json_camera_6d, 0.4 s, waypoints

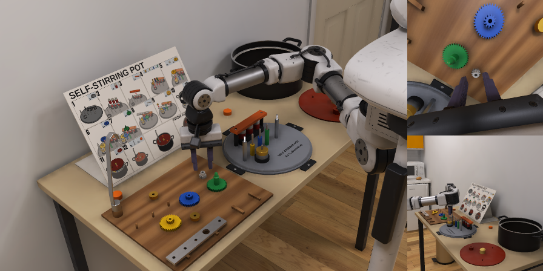R -3 83 1310, 6 84 55, -99 10 -5, 31. Base. Camera 835, -6 -84 -54
{"arm": {"position": [-0.003, 0.083, 1.310], "rotation": [0.102, 0.538, -0.837, -0.993, 0.104, -0.055], "gripper": 0.031}, "base": [0.000, 0.000, 0.000]}

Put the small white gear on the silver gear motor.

{"arm": {"position": [-0.003, 0.109, 1.327], "rotation": [0.104, 0.530, -0.842, -0.993, 0.101, -0.058], "gripper": 0.031}, "base": [0.000, 0.000, 0.000]}
